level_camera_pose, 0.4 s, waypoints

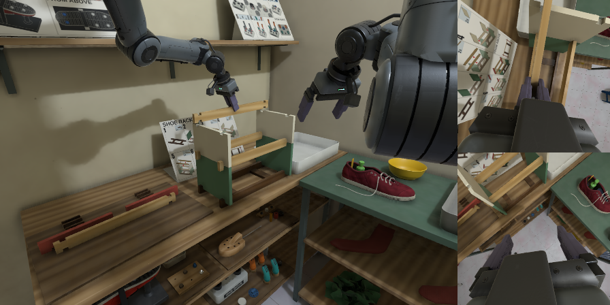R 240 159 667, -11 83 55, 98 0 20, 94. L 16 220 1083, 33 90 28, 64 0 -77, 14. Base. Camera 565, -1 37 93, 100 3 0
R560540417489583555598500520094 L504555521533590528564500423014 B500500500

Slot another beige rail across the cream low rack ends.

R560540417490583555598500519094 L504556521533590528564500423000
